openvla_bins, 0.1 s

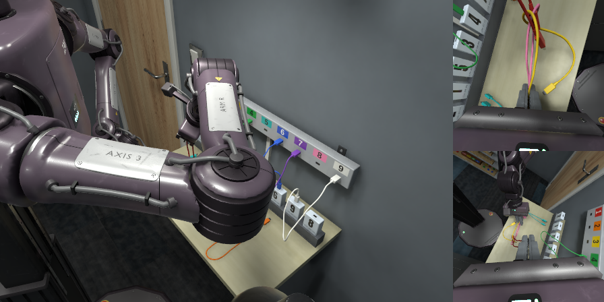R -103 -41 843, -32 33 89, 39 -81 44, 2. L -177 107 1072, 60 56 57, -55 81 -22, 3. Base. Camera 796, 0 -77 -63

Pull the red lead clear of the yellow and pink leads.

129 134 132 126 131 125 0 128 130 130 132 125 137 1 128 128 128
